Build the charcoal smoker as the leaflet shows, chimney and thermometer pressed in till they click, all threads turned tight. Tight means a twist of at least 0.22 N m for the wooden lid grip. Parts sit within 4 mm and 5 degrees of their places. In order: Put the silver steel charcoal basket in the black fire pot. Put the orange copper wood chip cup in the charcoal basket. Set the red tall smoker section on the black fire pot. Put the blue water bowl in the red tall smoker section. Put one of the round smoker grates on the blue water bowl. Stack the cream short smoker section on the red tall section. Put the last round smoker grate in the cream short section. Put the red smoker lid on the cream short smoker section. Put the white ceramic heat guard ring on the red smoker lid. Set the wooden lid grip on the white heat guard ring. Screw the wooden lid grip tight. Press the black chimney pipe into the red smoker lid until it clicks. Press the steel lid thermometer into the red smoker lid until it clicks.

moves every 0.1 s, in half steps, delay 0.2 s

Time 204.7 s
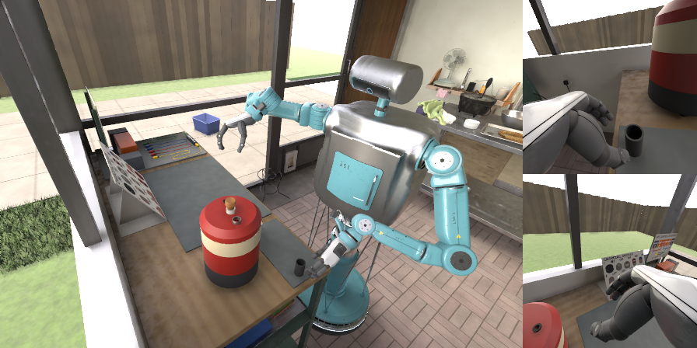C533 R478607458485584447404501528054t515513625i521581625m504581625e498594543 L554686396451584524544500590056t515489624i521418625m504418625e656656383

L479534511
L482532509
L488522507
hold
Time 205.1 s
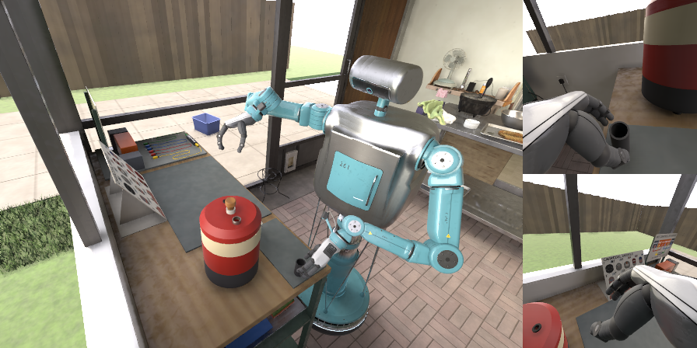C533 R477607458485584447404501528054t515513625i521581625m504581625e498594543 L548691400451584524544500590056t515489624i521418625m504418625e651659387

L500502500
hold
hold
Lt500495500i500505500m500505500
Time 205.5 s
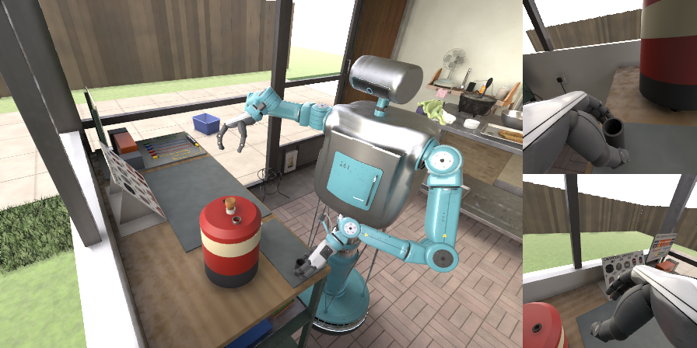C533 R478607458485584447404501528054t515513625i521581625m504581625e498594543 L546695401451584524544500590056t515489624i521418625m504418625e650660389

Lt500489500i500510500m500510500
Lt500488500i500512500m500512500
Lt500489500i500511500m500512500
Lt500497500i500504500m500506500
Lt500498499m500501499
